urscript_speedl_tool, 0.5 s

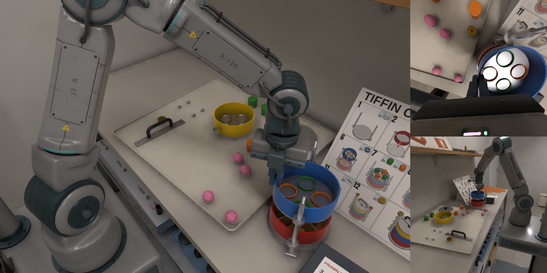R 131 530 471, 0 100 -1, 93 -1 -37, 3. Base. Camera 668, -3 64 77, 100 5 0

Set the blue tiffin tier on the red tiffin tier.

speedl(in_tool([0.001, -0.001, 0.062, 0.00, 0.00, 0.00]), a=5)
rq_move(255)
set_base([0.000, 0.000, 0.000])
